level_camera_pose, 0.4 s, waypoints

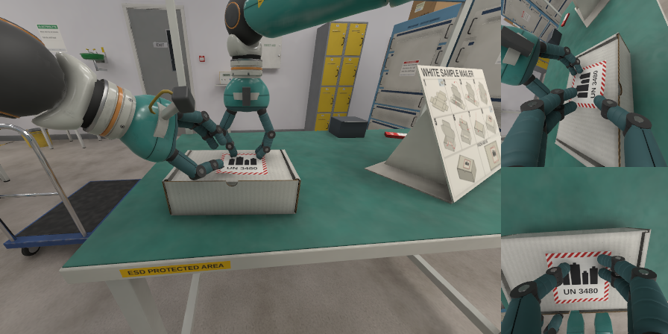R -8 145 388, 0 100 0, 100 0 1, 40, tips 0 -30 146, 12 27 146, -12 28 147. L -64 118 310, 58 53 62, 9 71 -70, 24, tips 0 23 147, 12 -19 147, -12 -19 147. Base. Head 0 26. Camera 239, 0 43 90, 100 0 0
R498536347500600500600500501040t500500500i500500500m500500500 L484530328558553562509571430024t500500500i500500500m500500500 B500500500 E500500

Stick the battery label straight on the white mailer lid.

R498538347500600500600500501043t500498500i500502501 L480528323558553562510571430022t500498499m500499500
